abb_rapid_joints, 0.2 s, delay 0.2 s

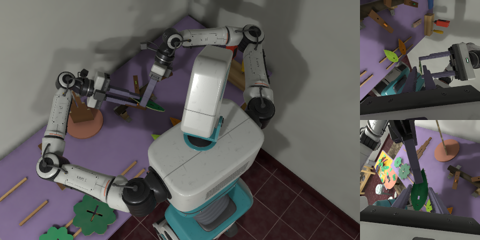R joints 94 40 -80 107 -60 69 -153, 388 -2 269, -15 62 -77, 58 -57 -57, 57. L joints 77 34 -69 80 -41 90 -138, 409 30 274, -52 -72 -45, 15 -60 78, 20. Torso joints 383. Base. Camera -269 353 1422, 38 -31 -87, -60 -80 2
T_ROB_R: MoveAbsJ [94.2,40.2,-80.2,107.2,-59.6,69.1,-153.4], vmax, fine, tool0;
T_ROB_R: g_MoveTo 56.7;
T_ROB_L: MoveAbsJ [77.2,34.4,-68.5,80.0,-40.9,89.5,-138.1], vmax, fine, tool0;
T_ROB_L: g_MoveTo 20.4;
Set_torso [382.6];
Set_base [0.0,0.0,0.0];

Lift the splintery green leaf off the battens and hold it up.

T_ROB_R: MoveAbsJ [94.2,40.1,-80.2,107.3,-59.7,69.0,-153.4], vmax, fine, tool0;
T_ROB_R: g_MoveTo 52.9;
T_ROB_L: MoveAbsJ [74.2,33.2,-71.0,87.9,-43.3,80.4,-136.0], vmax, fine, tool0;
